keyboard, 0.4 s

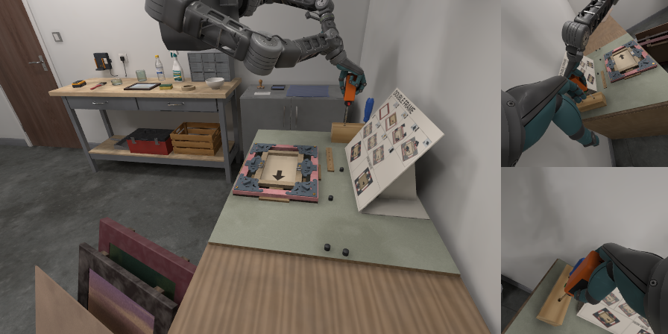R 403 313 1101, 5 100 5, 97 -4 -22, 36, tips 15 20 125, 24 71 125, 7 71 125, -10 44 56. L 348 197 1334, 1 100 -1, -12 1 99, 80, tips 14 0 125, 23 -94 126, 6 -94 125, -10 -40 66. Base. Camera 1392, -2 52 86, 100 5 0

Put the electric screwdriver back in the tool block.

R> a1 f8 w1 e1 x15 thumb 1 0 0
